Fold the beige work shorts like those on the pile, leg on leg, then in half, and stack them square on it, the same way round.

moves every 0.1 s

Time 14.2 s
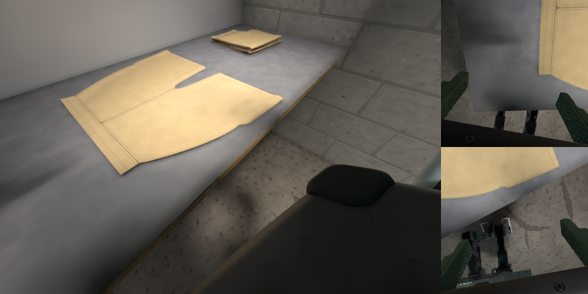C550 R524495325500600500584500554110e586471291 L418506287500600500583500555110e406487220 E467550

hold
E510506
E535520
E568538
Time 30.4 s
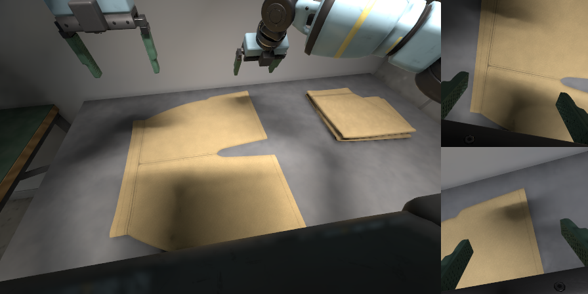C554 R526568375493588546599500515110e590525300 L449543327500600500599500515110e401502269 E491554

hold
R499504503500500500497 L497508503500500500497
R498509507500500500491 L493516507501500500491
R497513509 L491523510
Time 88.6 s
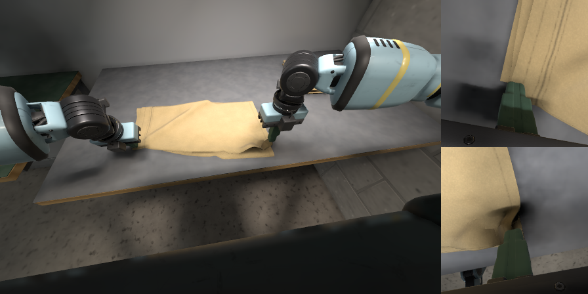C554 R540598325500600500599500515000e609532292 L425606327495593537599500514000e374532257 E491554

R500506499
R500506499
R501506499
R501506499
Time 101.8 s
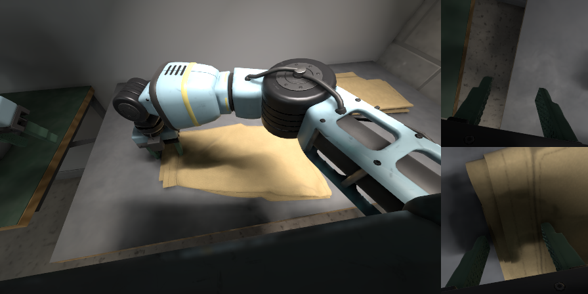C554 R457607317506600502599493515065e528539298 L392571303495597525599501515055e358525221 E491554

R500503500
R500503500
R500503500
R500503500
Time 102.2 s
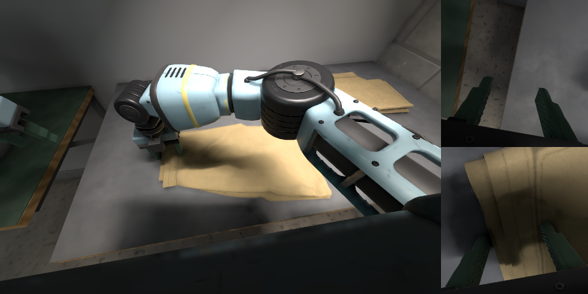C554 R457608317507600502599493515065e528539298 L392572303495597525599501515055e358525222 E491554

R501503500
R501504500
R500500500
hold
hold
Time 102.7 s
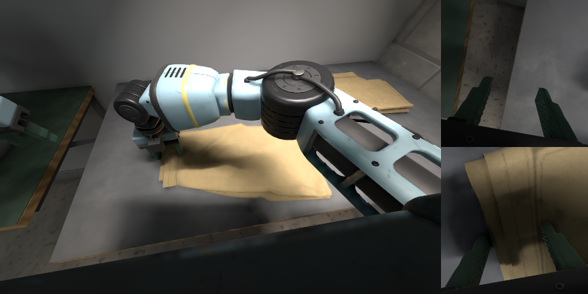C554 R457608316507600502599493515065e528539298 L392572303495597525599501515055e358525221 E491554

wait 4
R501502500
R501503500
hold
R500503500
hold
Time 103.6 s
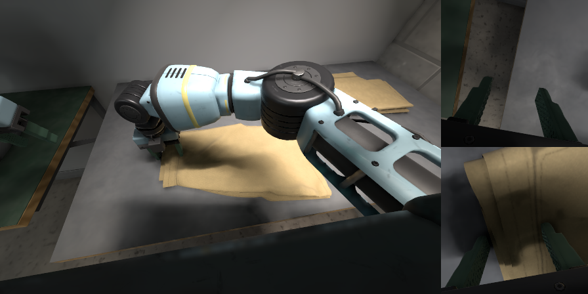C554 R457608317507600502599493515065e528540298 L392572303495597525599501515055e358525222 E491554

hold
R500504500
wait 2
R501503501499500500496
R502503501
R503503501500500500490
R504504501
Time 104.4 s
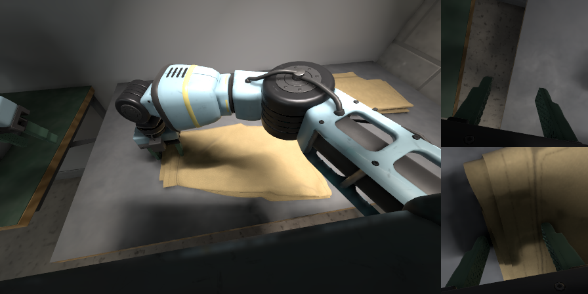C554 R458608317506600501599493515065e528540299 L392572303496597525599501515055e358525222 E491554

R504503501500500500485
R502503500
R501503500500500501495
R503503500
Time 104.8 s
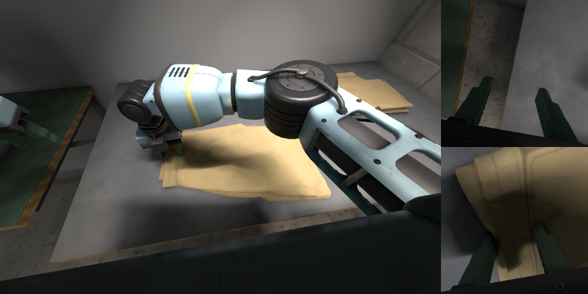C554 R459608317507600502599493515046e530539299 L392572303495597525599501515055e358525222 E491554

R503504500500500501495
R503503501
R502503500499500500494
R503504500
